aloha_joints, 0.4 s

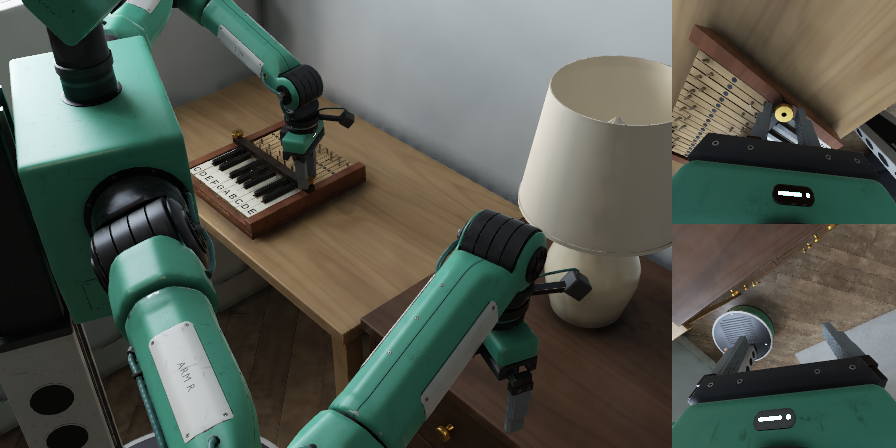R joints 17 87 -4 120 -86 103 -149, 416 -479 1058, 0 0 -100, 0 -100 0, 110. L joints 98 65 -122 127 -103 68 -156, 425 309 859, 0 0 -100, -64 -77 0, 34. Torso joints 638. Base. Camera 61 -1060 1824, 23 76 -61, 94 -33 -5
[1.705, 1.137, -2.137, 2.216, -1.803, 1.185, -2.724, 0.31, 0.300, 1.518, -0.066, 2.101, -1.495, 1.798, -2.594, 1.00, 0.638, 0.000, 0.000, 0.000]

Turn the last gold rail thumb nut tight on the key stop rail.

[1.658, 1.143, -2.088, 2.215, -1.820, 1.204, -2.093, 0.36, 0.300, 1.518, -0.066, 2.101, -1.495, 1.799, -2.594, 1.00, 0.638, 0.000, 0.000, 0.000]
